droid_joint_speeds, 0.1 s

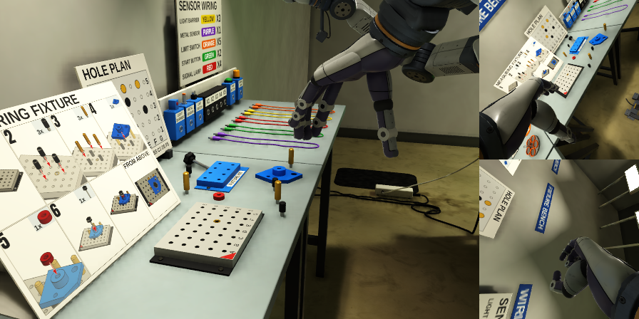R joints 62 58 -35 103 41 -21 -40, 690 -309 457, 97 -23 5, 20 91 36, 13, tips 17 27 107, 17 67 108, 6 44 74, -10 40 66, -21 39 60. L joints 45 101 -26 128 107 -63 4, 397 338 252, 0 0 -100, -87 50 0, 96, tips 15 12 123, 21 -106 124, 4 -106 125, -13 -107 122, -28 -104 102. Torso joints 680. Base. Camera 369 903 415, 28 -90 -33, -95 -30 -1

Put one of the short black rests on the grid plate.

[-0.03, -0.21, 0.23, -0.14, 0.86, -0.97, 0.36, 0.86, 0.000, 0.000, 0.000, 0.000, 0.000, 0.000, 0.000, 0.000, 0.000, 0.000, 0.000, 0.000, 0.000, 0.000, 0.000, -0.01, -0.02, 0.02, 0.00, -0.01, -0.02, 0.01, 0.00, 0.000, 0.000, 0.000, 0.000, 0.000, 0.000, 0.000, 0.000, 0.000, 0.000, 0.000, 0.000, 0.000, 0.000, 0.000, -0.001, 0.000, 0.000, 0.00]
